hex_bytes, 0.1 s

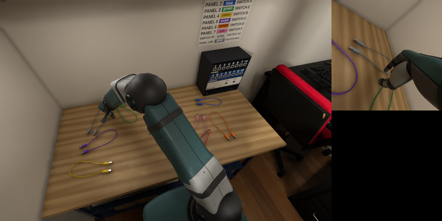R -317 688 567, 9 99 15, -82 -1 57, 14, tips 15 27 124, 15 67 126, 6 43 74. Base. Head -15 49. Camera 1562, 0 75 66, 100 0 0

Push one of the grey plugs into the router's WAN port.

8CC8F481B7F07D8767DBD800800800800800800800800800800800800800800
